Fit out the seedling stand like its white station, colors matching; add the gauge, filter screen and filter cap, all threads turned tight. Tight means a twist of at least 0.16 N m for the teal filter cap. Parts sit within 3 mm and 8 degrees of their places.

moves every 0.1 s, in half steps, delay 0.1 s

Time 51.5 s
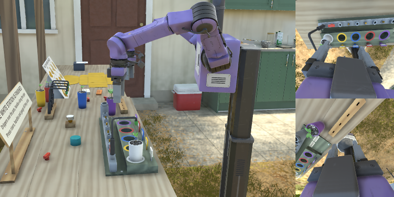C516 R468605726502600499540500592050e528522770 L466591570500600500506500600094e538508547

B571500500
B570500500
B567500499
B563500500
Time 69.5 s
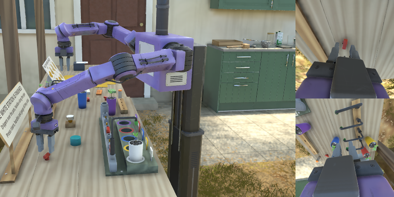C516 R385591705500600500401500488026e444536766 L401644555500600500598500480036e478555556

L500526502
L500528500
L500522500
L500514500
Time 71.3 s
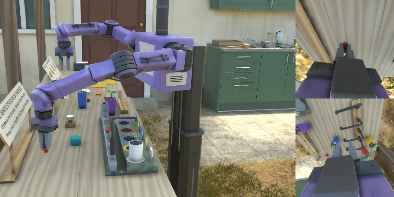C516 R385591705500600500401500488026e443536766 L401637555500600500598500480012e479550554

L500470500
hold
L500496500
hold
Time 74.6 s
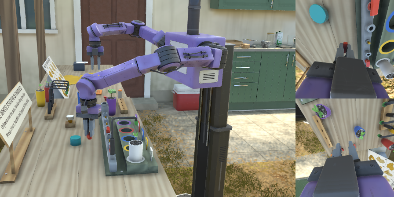C516 R427591723500600500401500487026e485536784 L442632574500600500598500481012e521548572

L541478501500478500500
L569462501500462500500
L590452504500452500500
L597458506502452500500
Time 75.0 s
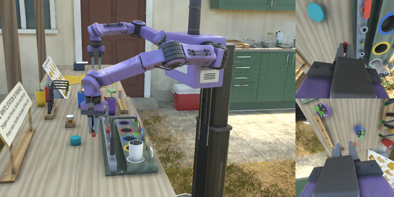C516 R426592723501600500401501488026e485536784 L449628574499600499600501494012e529539566

L585480507502458500500e560456462
L558510504502470498500e536486475
L531532502
L512538500500492498500
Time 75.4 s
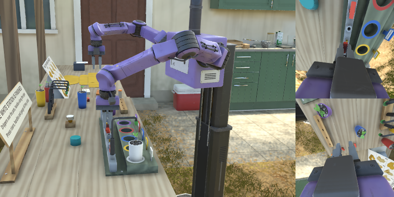C516 R427591724500600500401500487026e485536784 L463626575499600500599501517012e537534561

L504530501
L502516500
L502508500
hold
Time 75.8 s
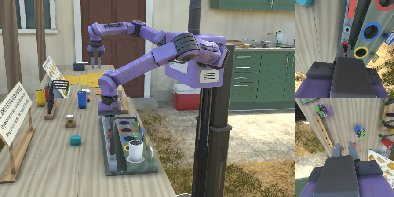C516 R427591724500600500401500487026e485536784 L463630575500600500598500518012e536536561

hold
hold
hold
hold
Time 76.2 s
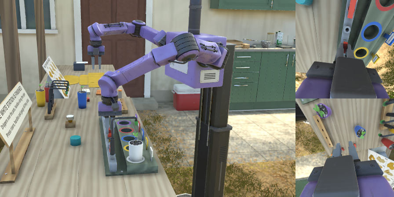C516 R427591724500600500401500487026e485536784 L463630575500600500598500518012e536536561

hold
L498500498
L497504496
L498508498
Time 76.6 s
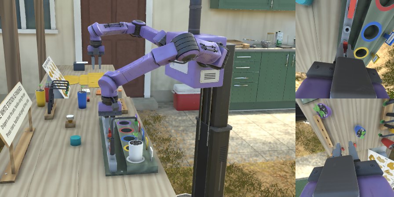C516 R427591724500600500401500487026e485536784 L463630574500600500598500518012e536536561

L500512500
L500514500
L500514500
L500514498
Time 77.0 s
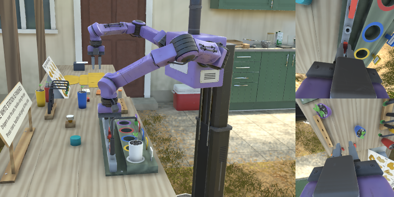C516 R427591724500600500401500487026e485536784 L463633574500600500598500518012e535537561

L500514500
L500514500
L500516500
L500516500
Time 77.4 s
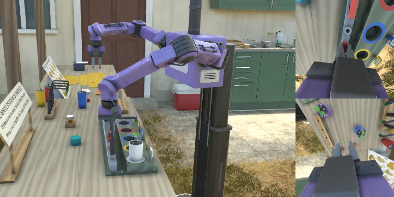C516 R427591723500600500401500487026e485536784 L463635574500600499598500518012e534538561

L500516500
L500514500
L500520500
L500524500
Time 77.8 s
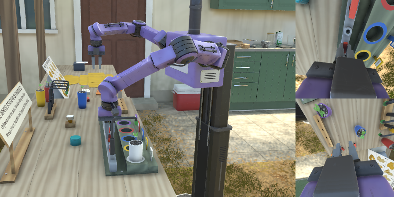C516 R427591724500600500401500487026e485536784 L463636574499600499598501518012e534539561

L500530500
L500534500
L500538500
L500544500
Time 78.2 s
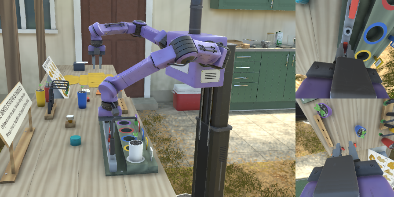C516 R428591724500600500401500487026e485536784 L463636574499600499598501518012e534539562

L496504499
hold
hold
hold
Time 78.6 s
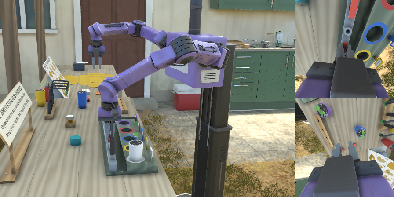C516 R427591724500600500401500487026e485536784 L463636574500600500598500518012e534538562

hold
hold
L498500500
L498496500
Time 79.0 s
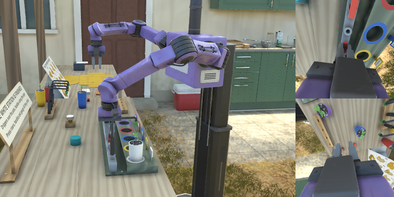C516 R427591724500600500401500487026e485536784 L463636574500600500598500518012e534538562

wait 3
L496494501
L496492501
hold
hold
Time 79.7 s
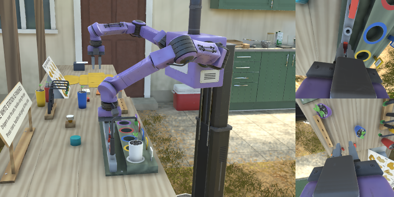C516 R427591723500600500401500487026e485536784 L463636574500600500598500518012e534538562

L500500500
hold
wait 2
L500500500500500500514
hold
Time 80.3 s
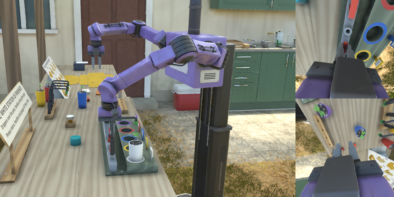C516 R427591724500600500401500487026e485536784 L463636574500600500598500518012e534538562

hold
hold
R497508507 L502488500
R488524523500498500500 L504462497500498500500
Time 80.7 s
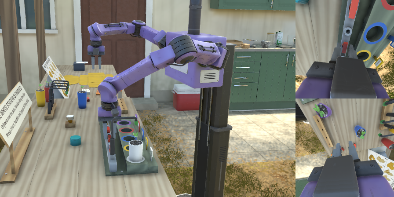C516 R427591724500600500401500487026e485536784 L463636574500600500598500518026e534538562

R476546545500494500503 L512430490500494500500
R464570570500490500500 L532402476500486500500
R454590590500488500505 L555388459500478500500e583444466
R448604603500488502500 L579384443502470500500e607442462
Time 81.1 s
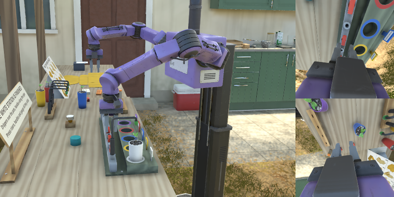C516 R421601733501600500401501483032e486540786 L467622571499600499597501524026e542530559

R445610608500488502504 L593388432502464500500e621452461
R446616606500486502500 L602396426502462498500e628462466
R448620601500486502500 L606404423502460498500e631476472
R452626592500488502500 L604410426502460498500e628492476
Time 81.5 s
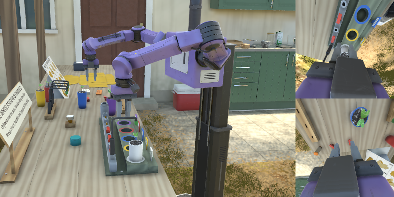C516 R413620750501600500403501476036e485545787 L482605559499600500590501544026e562523553

R459626577501490504500 L595420431502462498500
R471612552 L579434445502470498500
R483590530 L557454459499478496500
R490560512 L534474475
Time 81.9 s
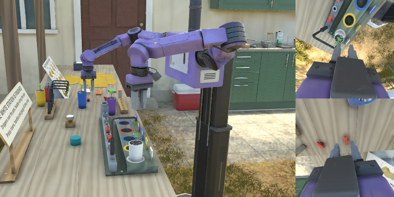C516 R407638760500600500404500472036e480548782 L496593550498600501580501559026e579524550

R496536503
R498518500 L506496497500498498500
R500510500
hold
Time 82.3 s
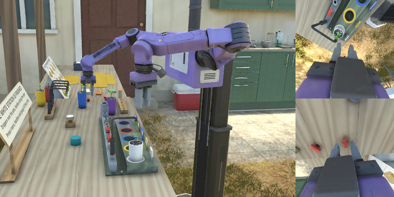C516 R407643761499600500404499472036e479549781 L498591548500600500579500561026e581524551

hold
hold
R496508503
R495518505500500498500
R497528505
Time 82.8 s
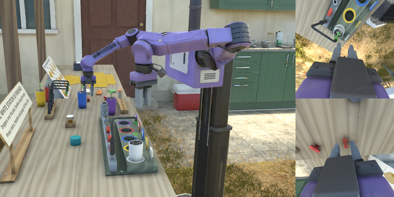C516 R407645761499600500404499472036e478550780 L498591548500600500579500561026e581524551

R498532502
R500524502
R500516500500500500464
hold
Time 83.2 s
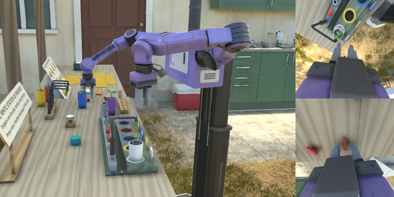C516 R406649761500600500404500472036e476551778 L498591548500600500579500561026e581524551

hold
hold
R500496500
R502476500
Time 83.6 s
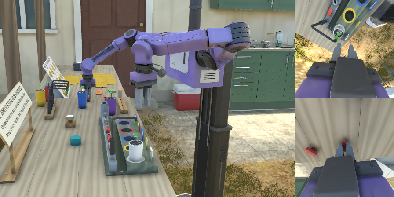C516 R406649761500600500404500472012e476551778 L498591548500600500579500561026e581524551

R505450493
R520420474e533484535
R535402449
R553396423
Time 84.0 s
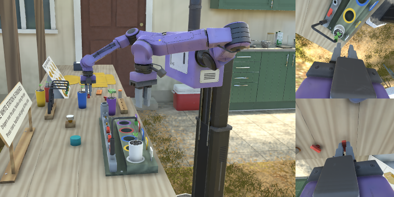C516 R410637757500600500404500472012e481548783 L498591549500600500579500561026e581524551

R563398401502502500500
R572410385
R574420374500504498500
R575432368
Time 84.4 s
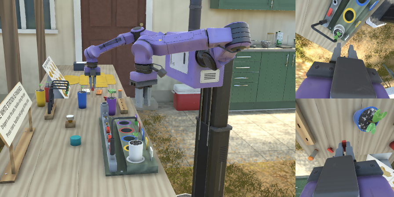C516 R421622738499600500404499473012e486546787 L498591548500600500579500562026e581524551

R574438364500504498500
R573446358e469458465
R571450355e458452449
R568458351500502498500e451446434
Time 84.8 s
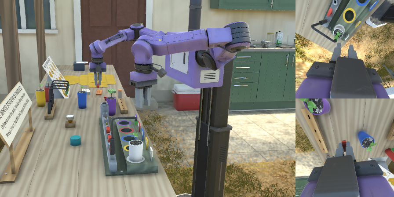C516 R431614719499600501403500475012e482539782 L498591549500600500579500561026e581524551

R565464347498504498500e445440415
R561472344e445440400
R558478341498504498500e444446386
R554486339e448452371
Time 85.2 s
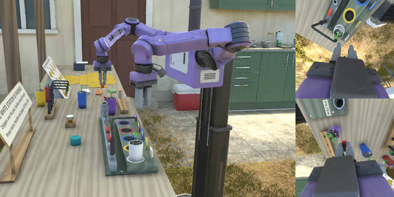C516 R441608694500600501403500477012e473529768 L498591548500600500579500561026e581524551

R549492336e454458360 L500500500
R545500335498502500500e460472353
R540508334498504500500e468486347
R534516333e475502344
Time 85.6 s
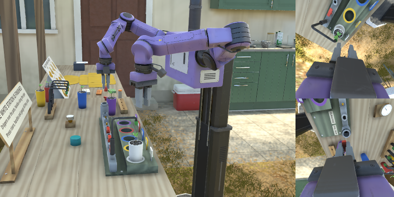C516 R448608668500600501402500478012e466524744 L498591548500600500579500561026e581524551

R530524332498504498500e484514340
R526534334e495530340
R523546339e504544345
R517566352498502500500e512560355
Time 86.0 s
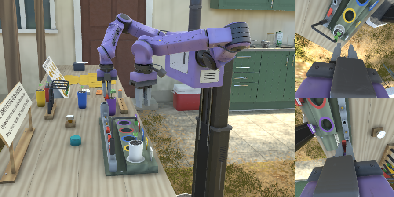C516 R452613639500600501402501480012e464527718 L498591548500600500579500561026e581524551

R512580370e517574371
R509588407
R507582442496502501500
R503562473
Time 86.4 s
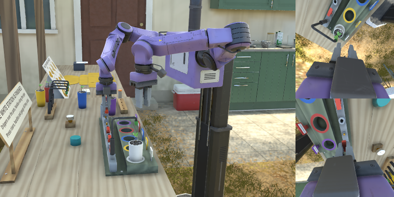C516 R453627624500600501402500481012e467538701 L498591548500600500579500561026e581524551

R502540489
R502522498
R502512500
hold
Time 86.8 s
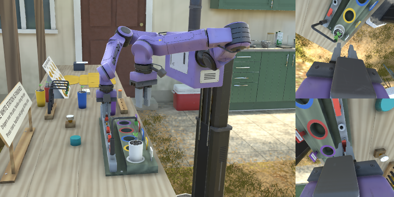C516 R454631623500600500402500481012e467541699 L498591548500600500579500561026e581524551

hold
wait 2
R500500500
R500502500
R500506500
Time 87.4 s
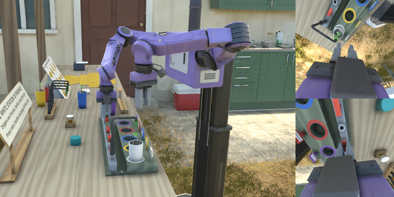C516 R454631623500600500402500481012e467542699 L498591548500600500579500561026e581524551

R502510500
R500512500
R500514500
R500514500
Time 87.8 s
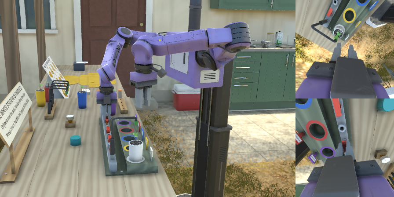C516 R454633623500600500402500481012e467542698 L498591548500600500579500561026e581524551

R500516500
R500516500
R500516500
R500514500
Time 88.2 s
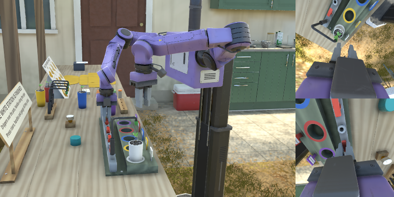C516 R454636623500600500402500481012e467544698 L498591548500600500579500561026e581524551

R500514500
R500518500
R500522500
R500526500
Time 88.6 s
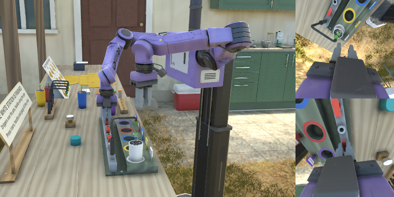C516 R454636623500600500402499481012e468544697 L498591549500600500579500561026e581524551

R500532500
R500534500
R500540500e499526494
R495504497
